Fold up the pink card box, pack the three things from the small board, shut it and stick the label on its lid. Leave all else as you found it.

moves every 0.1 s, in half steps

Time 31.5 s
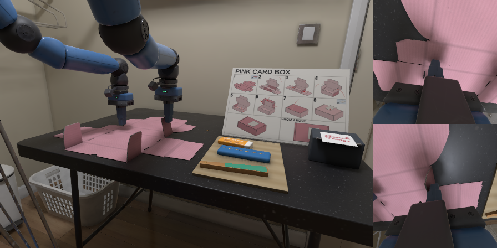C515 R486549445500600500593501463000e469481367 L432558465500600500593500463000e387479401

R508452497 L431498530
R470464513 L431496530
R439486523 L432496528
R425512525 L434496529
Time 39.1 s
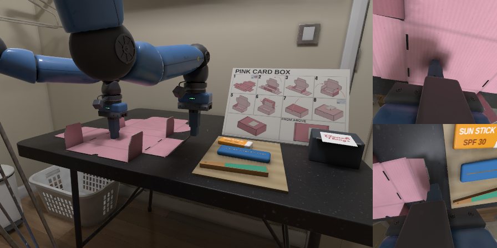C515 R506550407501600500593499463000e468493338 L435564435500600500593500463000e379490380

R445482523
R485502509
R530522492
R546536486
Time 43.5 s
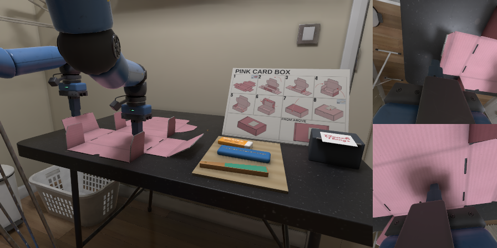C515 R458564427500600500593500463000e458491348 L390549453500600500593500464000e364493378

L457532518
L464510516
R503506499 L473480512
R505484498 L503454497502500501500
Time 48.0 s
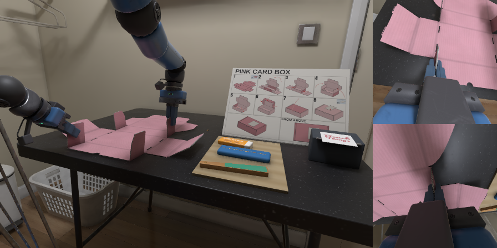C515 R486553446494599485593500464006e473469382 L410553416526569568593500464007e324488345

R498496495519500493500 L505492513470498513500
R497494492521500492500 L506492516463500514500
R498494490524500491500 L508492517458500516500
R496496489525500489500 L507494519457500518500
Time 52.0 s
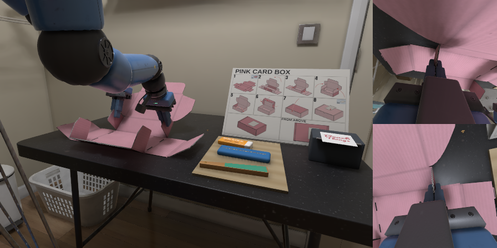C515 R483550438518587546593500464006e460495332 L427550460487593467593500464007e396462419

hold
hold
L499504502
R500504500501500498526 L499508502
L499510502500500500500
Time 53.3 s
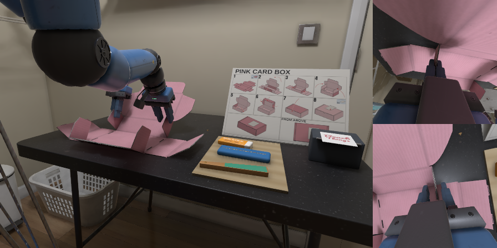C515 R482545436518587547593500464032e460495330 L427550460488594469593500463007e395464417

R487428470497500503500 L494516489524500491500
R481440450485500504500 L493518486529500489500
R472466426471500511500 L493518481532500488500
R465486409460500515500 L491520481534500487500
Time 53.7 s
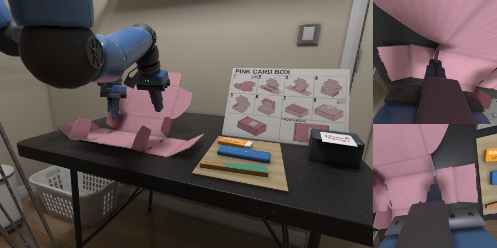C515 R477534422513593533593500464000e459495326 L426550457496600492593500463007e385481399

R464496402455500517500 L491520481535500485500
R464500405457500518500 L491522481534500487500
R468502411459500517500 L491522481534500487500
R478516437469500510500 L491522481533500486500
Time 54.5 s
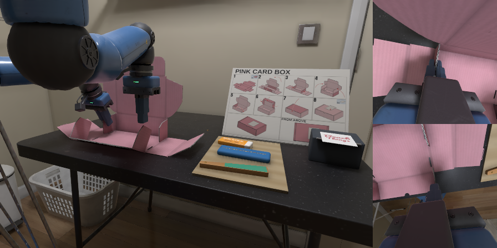C515 R469539400500600500593500464000e458495322 L423554451517589543593500464007e363495366

L497514492510500498500
L498510495503500499500
hold
hold
R499502502
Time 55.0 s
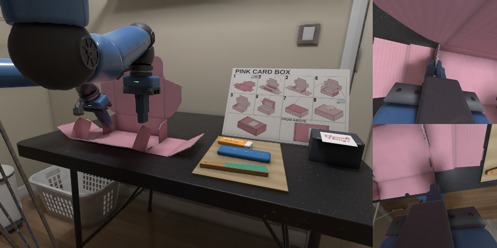C515 R469539400500600500593500464000e458495322 L423555451518587546593500464007e361495363

R503508503
R505514504
R504514506
R503510508
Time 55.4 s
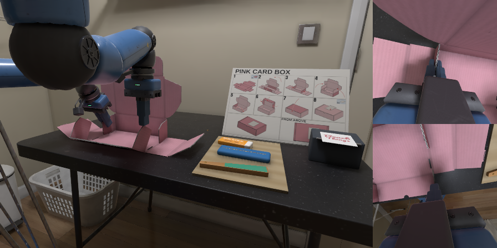C515 R470541401500600500593500464000e458495323 L423555451518587546593500464007e361495363

R506506516
R512508527
R516512538
R516516542498500499500
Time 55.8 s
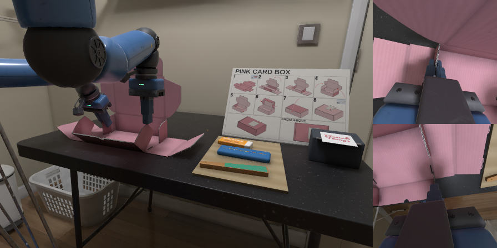C515 R471541405500600500593500464000e459495329 L423555450518587546593500464007e361495363

R515520540
R514522537
R514524533
R513524530
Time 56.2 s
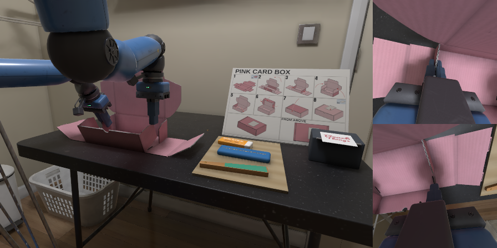C515 R475544415500600499593500464000e461494337 L423555450518587546593500464007e361495363

R511526525
R509526519
R505528513
R503530508
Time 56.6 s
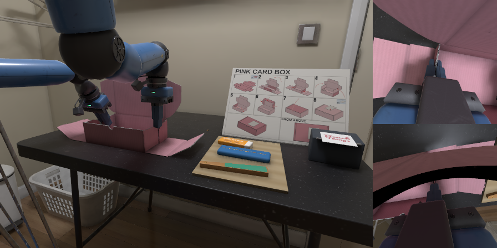C515 R477549420500600500593500464000e462493342 L423555450518587546593500463007e361495363

R500522504
R501520503
hold
hold
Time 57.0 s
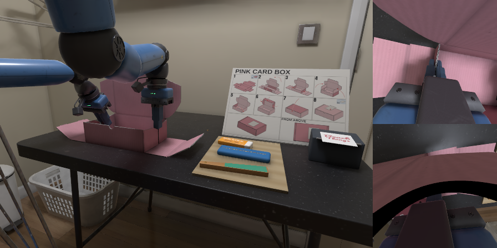C515 R477549420500600500593500464000e462493342 L423555450518587546593500464007e361495363

L502506501497500501522
hold
L502504501
L502502501
L502500501
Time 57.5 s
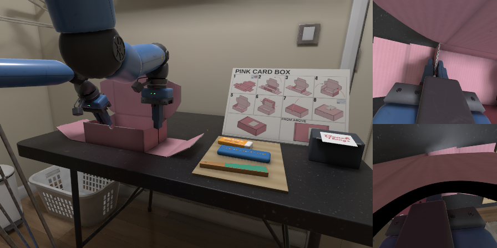C515 R477549420500600500593500464000e462493342 L423555450518587546593500464021e361495363

L502494501
L498474490
L488452479
L465438484
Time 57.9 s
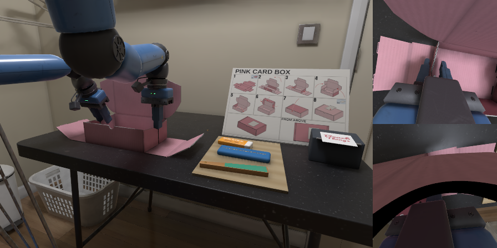C515 R477549420500600500593500464000e462493342 L421549447518587545593500464029e359495360

L443438500
R501520503 L424458527
L413482550502500501500
L407490559
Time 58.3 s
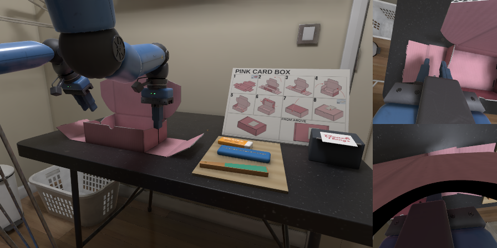C515 R477549420500600500593500464000e462493342 L406539451519587546593500463029e355495356

L408492557
L411510554
L418530548
L435546536
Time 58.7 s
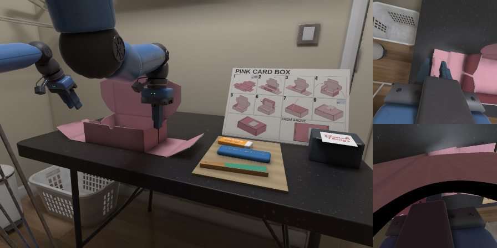C515 R477549420500600500593500464000e462493342 L386541462519587546593500463029e357495358

L459552523
L482536511
L495514506
hold
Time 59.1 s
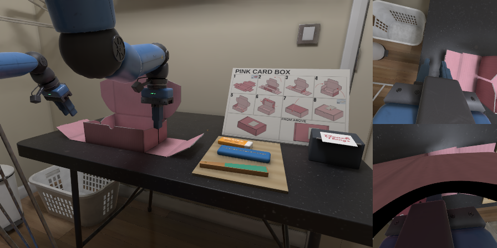C515 R477549420500600500593500464000e462493342 L380548465518587546593500463029e357495359

L501502503500500500500
hold
L503502503
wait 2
L502504505
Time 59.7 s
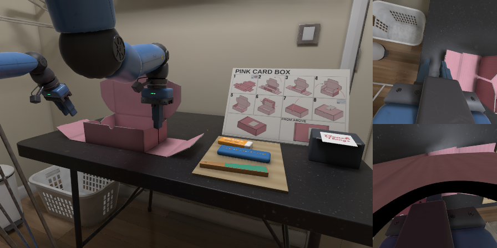C515 R477549420500600500593500464000e462493342 L380548465518587546593500463029e357495359

L504504506
hold
hold
hold
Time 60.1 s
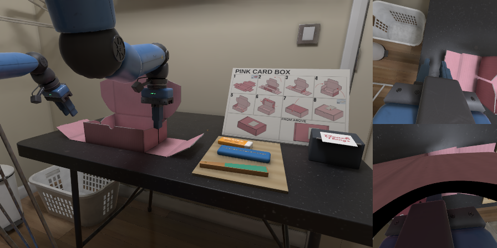C515 R477549420500600500593500464000e462493342 L380548465518587546593500463029e357495359

L501532503
L501560503
L506554501
L513532500500500500508
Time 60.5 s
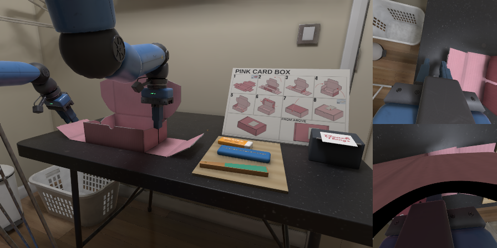C515 R477549420500600500593500464000e462493342 L381557465519587546593500463029e358495360

L520508496
L523486493501500498522
L529464489496500489500
L534446489489500480520
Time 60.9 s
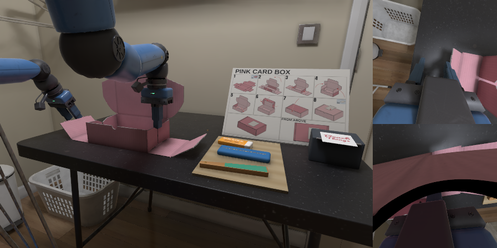C515 R477549421500600500593500464000e462493343 L385552463523586545593494464057e357495358

L541446488487502472500
L549456485486502467504
L557468482487500466500
L562478480487500466500
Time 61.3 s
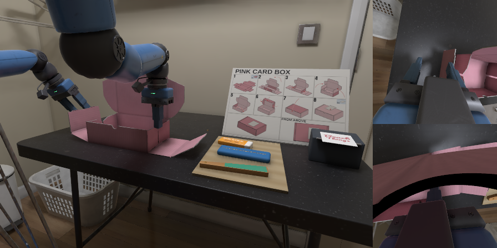C515 R477549421500600501593500464000e462493342 L394543459541583538589472465064e357495359

L565492479487500466500
L567508478485500465500
L565524479485500465500
L560532479488502468500
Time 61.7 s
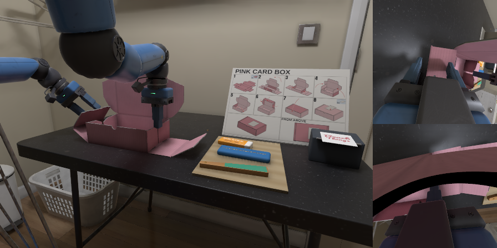C515 R477549421500600501593500464000e462493342 L410545454564571529577443470064e357495358

L557524480493502481500
L555512481497502497500
L550502481504502515500
L545496483509500528496
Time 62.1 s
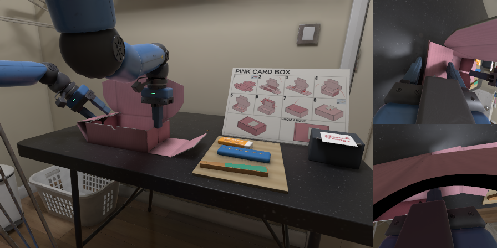C515 R477549421500600501593500464000e462493343 L421547449563572529578445469064e357495358

L539500487513500534500
L531510490513500534490
L520518496513500534500
L512522499513500534489
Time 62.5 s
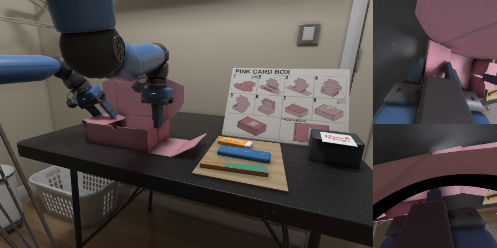C515 R477549421500600501593500464000e462493343 L426548447542582538589470465052e357495359

L504524502513500534500
L498534504512500536484
L493542506509500537500
L488552508508498536474
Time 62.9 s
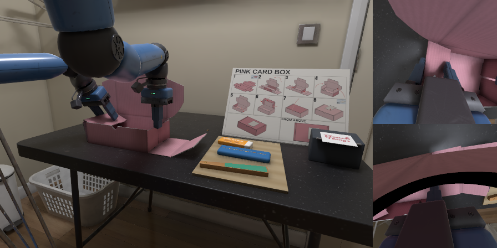C515 R477549421501600501593500464000e462492343 L427548447530584545592487463050e358495360

L481558509504498530500
L479560512501498518490
L474566513496498514490
L472572513495496511490
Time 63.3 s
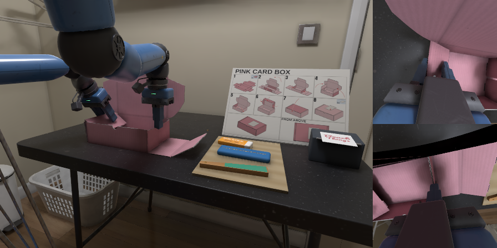C515 R478549420501600502593500464000e462492342 L427549447528584546592491461038e359495361

R502506510497500501500 L502508510497500501500
L502508510499500502500 B500500500
L500510513
R498508499500500500500 L494508504501500507490
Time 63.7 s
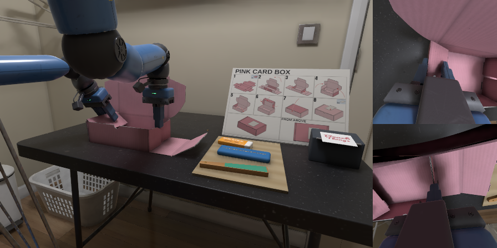C515 R478549422501600502593500464000e462493343 L428549448531584545591487461036e358496360

hold
hold
R501506498 L496508500502500510500
hold
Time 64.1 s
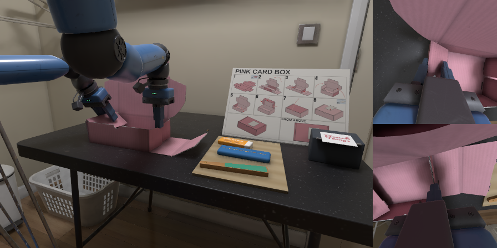C515 R478549422501600502593500464000e462493342 L427549448530584545592488462036e359496360

hold
L497508501
hold
hold
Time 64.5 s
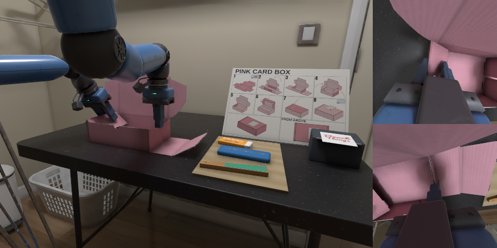C515 R478549422501600502593500464000e462493342 L427549448530584545592488462036e359495360

hold
hold
R499502497497498501500
R502498496495498502500
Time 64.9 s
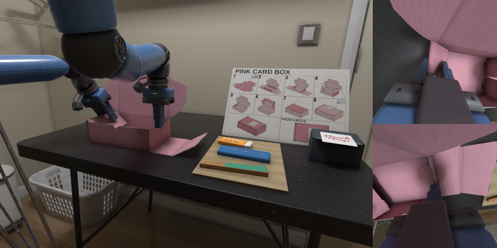C515 R478549422500600501593500464000e462493343 L428549448530584545591488461035e359495360

R509496495
R513498495
R511506496 L497508501501500507490
R505512498
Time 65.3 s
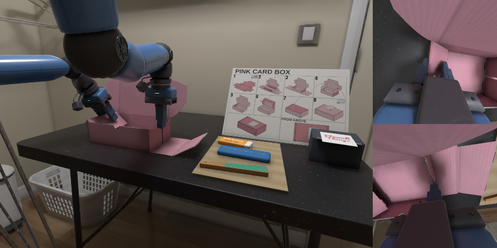C515 R480549421500600500593500464000e463492343 L428549448530584545591489461035e359495360

R501518498
R500524500
R501526498
L497508501
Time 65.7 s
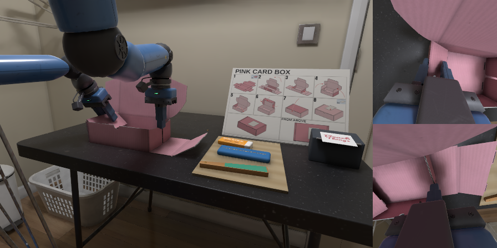C515 R480549421500600500593500465000e463492343 L427549448530584545592488461034e359495361

hold
hold
hold
hold
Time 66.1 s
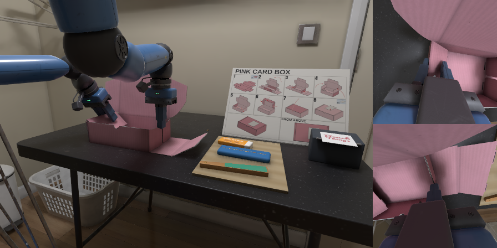C515 R480549421500600500593500464000e463492343 L427549448530584546592489461033e359495361

L503502503500500500500
hold
L503502503501500503490
hold
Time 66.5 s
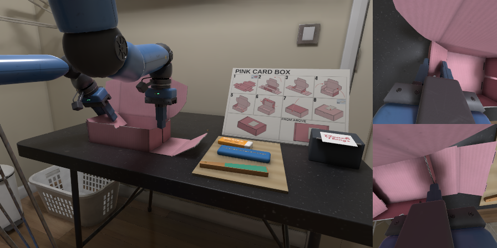C515 R480549421500600500593500464000e463492343 L427549448530584545592488462032e359495361

L503504503501500503513
hold
hold
hold
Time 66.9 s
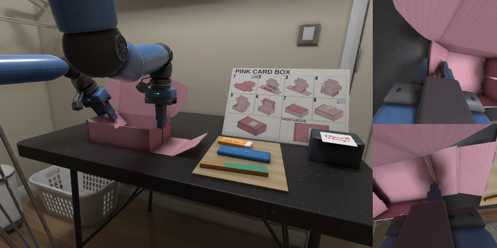C515 R480549421500600501593500464000e463492343 L427549448530584545592488462043e359495361

hold
L501502503
hold
L497500501496498500500
